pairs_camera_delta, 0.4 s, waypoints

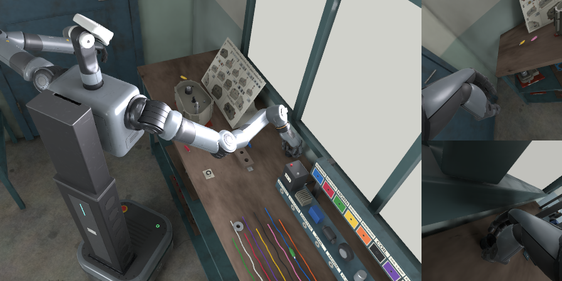R 377 48 1687, -5 67 74, 81 46 -36, 42, tips 17 17 124, 26 76 125, 6 76 125, -13 40 67. L -574 -409 1839, -4 66 75, -59 59 -55, 22, tips 17 -27 124, 25 -66 124, 6 -66 125, -13 -40 66. Base. Camera 1303, 5 -66 -75

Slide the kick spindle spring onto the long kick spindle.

R: position x=+0 y=+0 z=+0 grip=-14 thumb thumb_x=+0 thumb_y=+8 thumb_z=+0 index index_x=-1 index_y=-9 index_z=+0 middle middle_x=+0 middle_y=-7 middle_z=+0 ring ring_x=+0 ring_y=+0 ring_z=+0 | L: position x=+0 y=+0 z=+0 grip=+1 thumb thumb_x=+1 thumb_y=+1 thumb_z=-1 index index_x=+0 index_y=+0 index_z=+0 middle middle_x=+0 middle_y=+0 middle_z=+0 ring ring_x=+0 ring_y=+0 ring_z=-1 | base forward=+0 left=+0 turn_left=+0.0
